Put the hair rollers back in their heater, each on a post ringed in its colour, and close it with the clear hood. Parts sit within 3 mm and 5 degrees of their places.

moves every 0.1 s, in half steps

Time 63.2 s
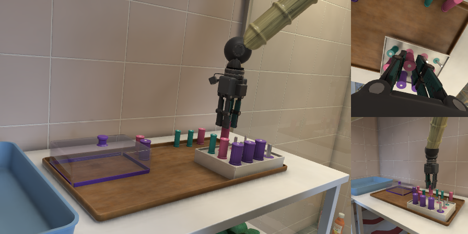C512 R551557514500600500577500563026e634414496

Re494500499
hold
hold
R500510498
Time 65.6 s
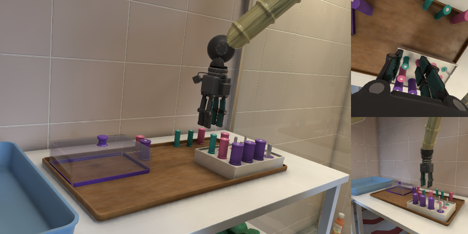C512 R534557511500600501577500564042e621417495

R395500479e415520484
R393500479e417526485
R393502479e419530485
R393506479e419534485
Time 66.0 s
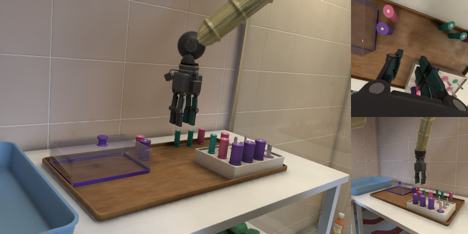C512 R511557506500600500577500563042e602423491

R395512479e419538485
R403520481e423540483
R419526483
R445532489
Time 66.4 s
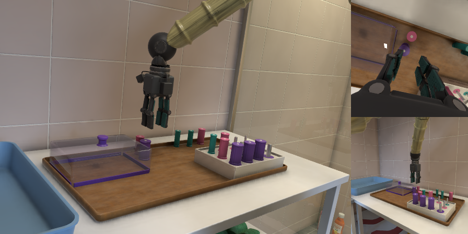C512 R490561502500600500577499564042e586432488

R470532495
R488524499
R498516500
hold
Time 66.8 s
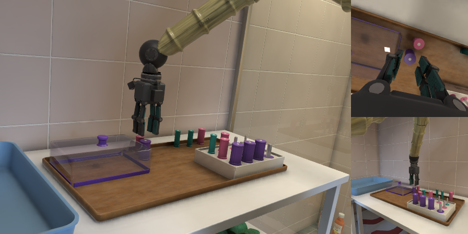C512 R486567501500600500577500563042e581437488

hold
hold
hold
Re497496494
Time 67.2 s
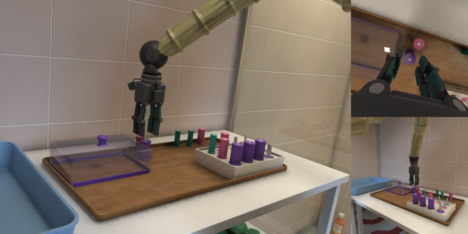C512 R486567502500600501577500563042e581437488

Re486486479
Re475478464
Re470476457
Re470478457
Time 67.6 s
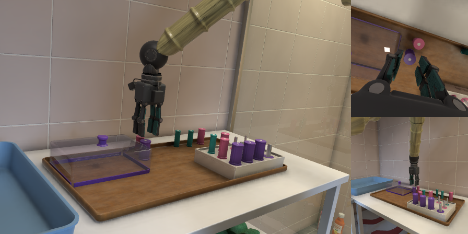C512 R486567501500600500577500563042e577433481

Re473480460
hold
hold
hold
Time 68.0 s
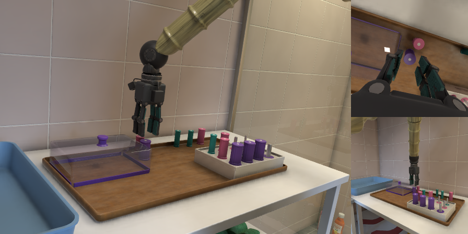C512 R486567502500600500577500563042e574430476

R502514500e501510510
R502528498e504524524
R502538498e507534533
R500538500e507538535
